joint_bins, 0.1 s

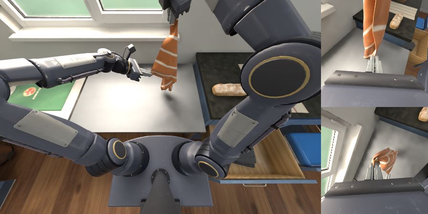R joints -47 28 -12 53 -27 86 89, 524 -40 900, 49 0 -87, -74 -52 -42, 2. L joints 21 16 32 111 -154 -34 100, 469 65 670, 33 -70 -64, -91 -42 -1, 2. Torso joints 555. Base. Head 0 62. Camera 37 1 1103, 47 0 -88, 0 -100 0

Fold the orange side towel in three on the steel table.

129 127 128 129 129 127 129 12 113 127 111 117 119 110 133 0 128 128 128 128 128 128
